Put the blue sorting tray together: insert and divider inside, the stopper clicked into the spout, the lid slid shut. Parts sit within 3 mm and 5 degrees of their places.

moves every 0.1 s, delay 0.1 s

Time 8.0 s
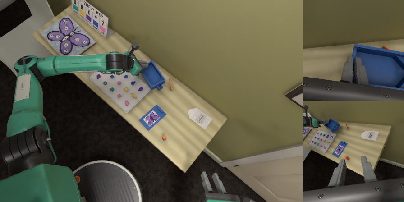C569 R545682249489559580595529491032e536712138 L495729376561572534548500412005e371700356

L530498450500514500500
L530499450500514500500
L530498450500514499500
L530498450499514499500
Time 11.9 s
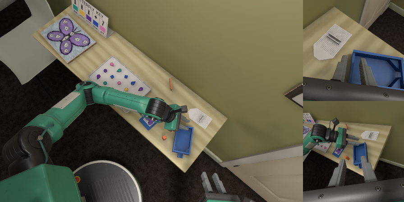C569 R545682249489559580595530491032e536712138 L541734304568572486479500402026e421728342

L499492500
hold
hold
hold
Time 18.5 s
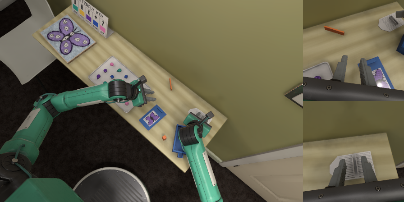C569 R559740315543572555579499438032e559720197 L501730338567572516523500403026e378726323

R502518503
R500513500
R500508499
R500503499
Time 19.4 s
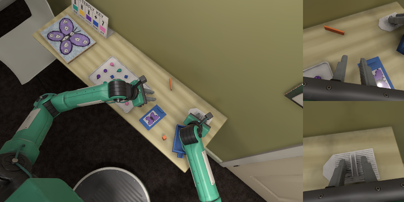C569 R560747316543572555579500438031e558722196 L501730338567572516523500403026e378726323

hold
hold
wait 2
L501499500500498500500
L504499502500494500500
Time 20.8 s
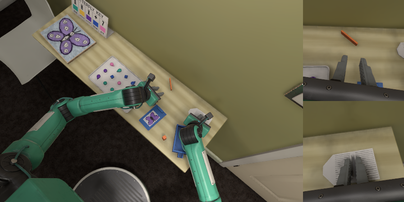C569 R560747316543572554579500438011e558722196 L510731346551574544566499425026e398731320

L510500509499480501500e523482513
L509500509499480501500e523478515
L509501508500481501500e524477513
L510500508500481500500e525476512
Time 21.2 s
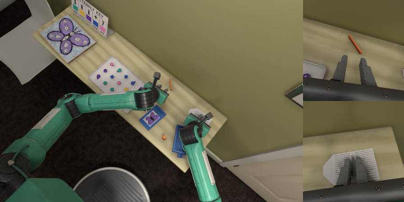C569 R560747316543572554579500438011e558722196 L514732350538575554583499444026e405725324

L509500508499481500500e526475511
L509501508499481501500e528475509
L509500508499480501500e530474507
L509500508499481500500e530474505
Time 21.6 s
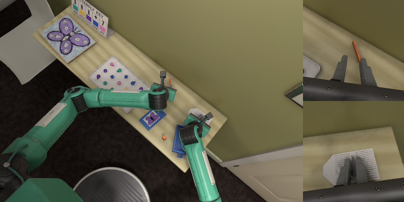C569 R560747316543572554579500438011e558722196 L519733354518576563596500473026e418712329

L509500508499481500500e530477501
L509500507499482500500e530479498
L508500505500485500500e528482497
L506500505500488500500e523483498
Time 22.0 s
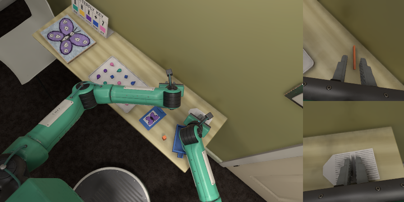C569 R561747316543572554579500438011e558722196 L523733357501576565600500498026e429703329

L503500503500491501500e516485499
L502498502500495500500
L501499500500498500500
hold
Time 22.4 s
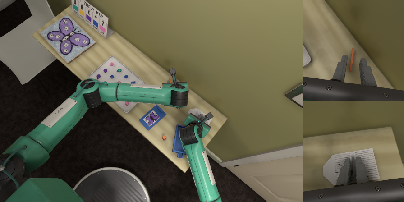C569 R560747316543572554579500438011e558722196 L524733358495576564600500508026e434699329

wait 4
L498498500
hold
hold
hold
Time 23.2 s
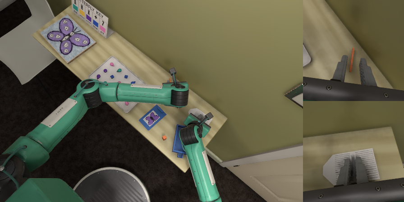C569 R560747316543572554579500438011e558722196 L524733358495576564600500507026e434699329

L499505504500499500500e501493502
L499513508e501489504
L498520512499499499500e501488505
L498523511499499499500e501489504
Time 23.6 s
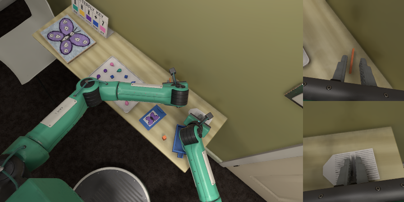C569 R561747316543572554579500438011e558722196 L524737360494576564600500508026e433696330

L498519507e503492502
L499513501e503496500
L499506499
hold
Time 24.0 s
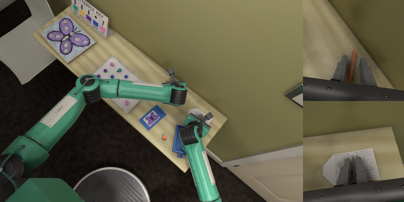C569 R560747316543572554579500438011e558722196 L524744363494577564600500509026e434694331

hold
hold
L499499499500500500474
hold
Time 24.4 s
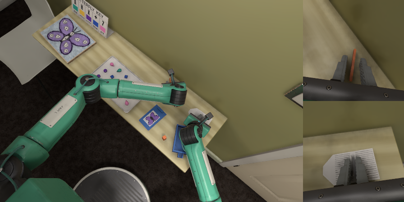C569 R560747316543572554579500438011e558722196 L523745363494577564600500509023e433694331

hold
hold
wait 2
R499491499 L500494499
R498483499501498500500 L500488499e503488502
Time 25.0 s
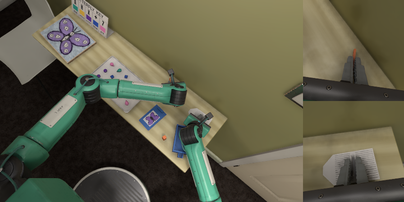C569 R560747316543572554579500438011e558722196 L524744363494577564600500509004e433693331

R496473497501493500500 L499478500e503479505
R493470495500487500500 L499472500e502479505
R491473494500483500500 L499471499
R491481494500481500500 L499476499
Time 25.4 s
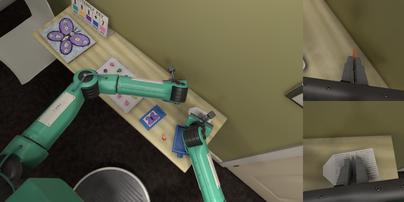C569 R559737315535572560586500449011e561718194 L524736363494577564600500509004e434687333

R490488493500480500500 L499483500
R490491494500480500500 L499489500
R490493494500480500500 L499494500
R490494494500481500500
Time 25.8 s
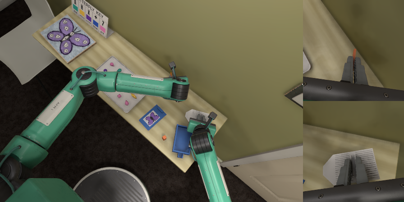C569 R554732312515572568598500479011e568712186 L524729363494577564600500509004e433683334

R490496493500481500500
R490497493500480500500
R491498493500480500500
R491498493501480500500
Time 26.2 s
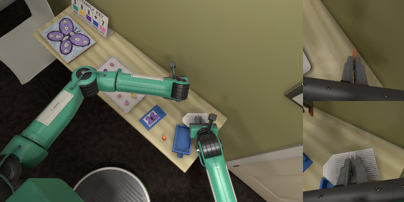C569 R551731310498572569600500503011e570710182 L524729363494577564600500509004e433683334

R490498492501481500500
R490498492500480500500
R490499492499480500500
R491500492500480500500
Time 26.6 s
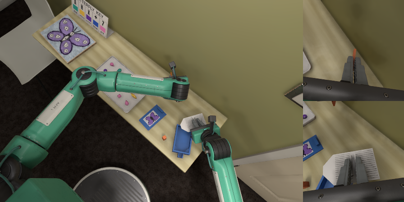C569 R547731306476572565594500535011e572706179 L524729363494577564600500509004e433683334

R491499492500481500500
R491498492500482500500
R491499492500482499500
R491500492500482500500
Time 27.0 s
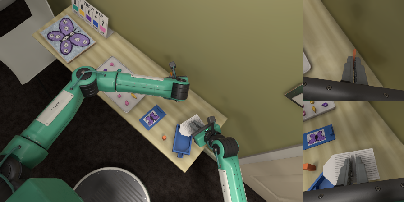C569 R544731303459572556581500559011e573706180 L524729363494577564600500509004e433683334

R492499492500482500500
R492499492500483500500
R492500492500484500500
R492501492500484500500
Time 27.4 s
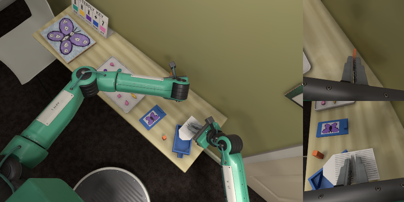C569 R541731300448571546566500575011e572705182 L524729363494577564600500509004e433683334

R493501492500484500500
R493501492500484499500
R493501492500485499500
R494502492500486500500
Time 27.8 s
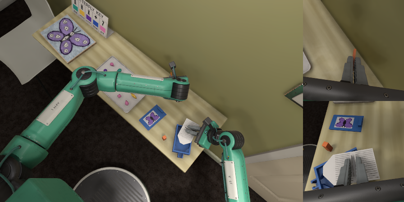C569 R538732297439572533547500588011e572705186 L524729363494577564600500509004e433683334

R494502492500486500500
R494504492500487500500
R494505493500488500500
R495507493499489500500
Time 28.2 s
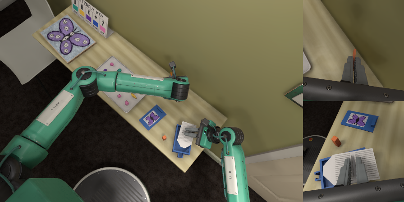C569 R536734294433571519528500596011e570705190 L524729363494577564600500509004e433683334

R496508495500493499500
R497508497500496499500
R498505498
R499501499
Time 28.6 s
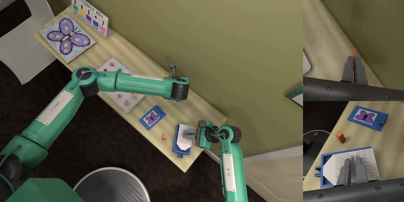C569 R535737292432572514520500598011e570706191 L524729363494577564600500509004e433683334

hold
hold
R497500498
R495502497
R496503498
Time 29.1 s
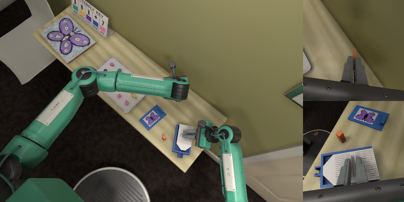C569 R535738292432572514520500598011e570706191 L524729363494577564600500509004e433683334

R497503499500501501500
R498503499
R499503499500500500500
R499503499
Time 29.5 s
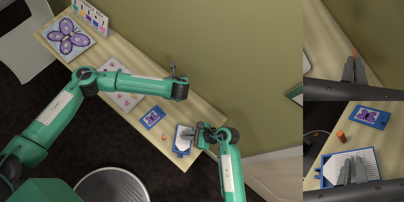C569 R534739292431571515521500598011e569707190 L524729363494577564600500509004e433683334

R499503498
R499504498
R499505499
hold
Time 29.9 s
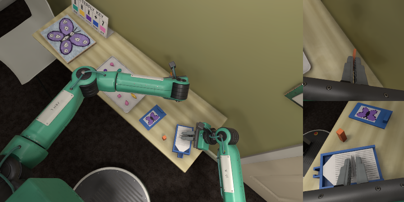C569 R534741291432572514521500598011e569708190 L524729363494577564600500509004e433683334

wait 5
R499499500
hold
hold
hold
R499504499
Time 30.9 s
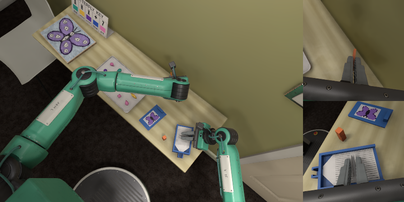C569 R534742291432572514521500598011e569708190 L524729363494577564600500509004e433683334

R499509499
R499511499
R499508500
R499505500
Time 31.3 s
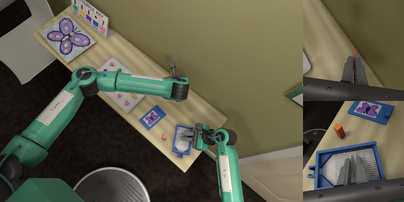C569 R534746291432572514521500598011e568710190 L524729363494577564600500509004e433683334

hold
hold
R499499499500500500521
hold
